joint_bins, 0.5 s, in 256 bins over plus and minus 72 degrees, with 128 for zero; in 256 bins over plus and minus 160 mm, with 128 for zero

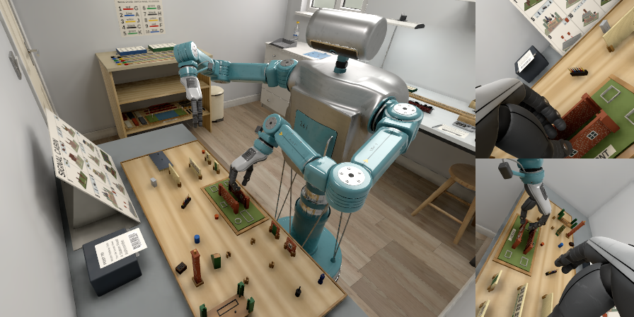R joints 80 57 -46 99 103 -87 -29, 485 -256 232, 0 0 -100, 34 94 0, 96, tips 15 -12 123, 21 106 124, 4 106 125. L joints 85 18 -86 117 39 -99 93, 461 10 98, 5 0 -100, -100 0 -5, 14, tips 15 -32 124, 21 -61 126, 4 -62 125. Torso joints 284. Base. Camera 844 542 680, -46 -66 -59, -84 54 4

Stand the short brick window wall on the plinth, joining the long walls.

128 128 128 128 128 128 128 255 128 128 128 128 128 128 128 128 128 130 167 131 151 135 139 117 41 128 128 128 128 128 128 128 128 128 128 128 128 128
